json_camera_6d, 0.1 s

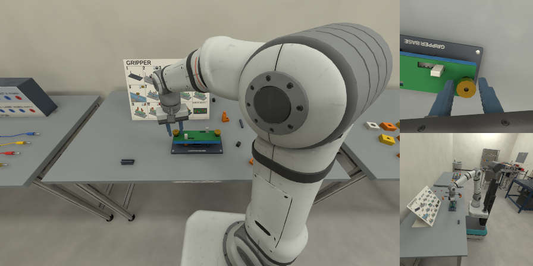R -101 -5 596, 0 69 73, -97 18 -17, 35. Base. Camera 524, 0 -68 -73
{"arm": {"position": [-0.101, -0.005, 0.596], "rotation": [0.249, 0.705, -0.664, -0.969, 0.181, -0.171], "gripper": 0.035}, "base": [0.000, 0.000, 0.000]}

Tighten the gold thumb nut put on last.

{"arm": {"position": [-0.101, -0.005, 0.595], "rotation": [0.250, 0.704, -0.664, -0.968, 0.182, -0.172], "gripper": 0.015}, "base": [0.000, 0.000, 0.000]}
